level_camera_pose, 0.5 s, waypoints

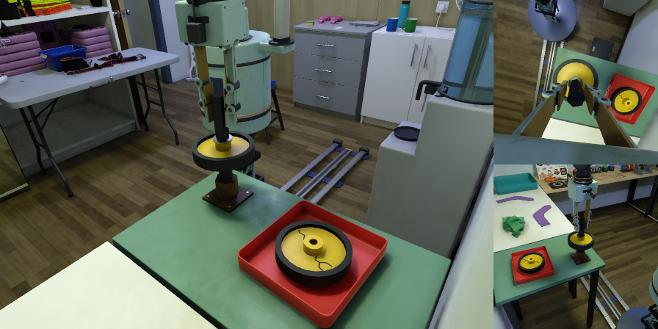R -76 306 730, 1 100 0, 85 -1 -53, 46. Camera 553, -2 53 85, 100 5 0
R481577432501600500585499447046

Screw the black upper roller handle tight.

R481576433500600500597500525046
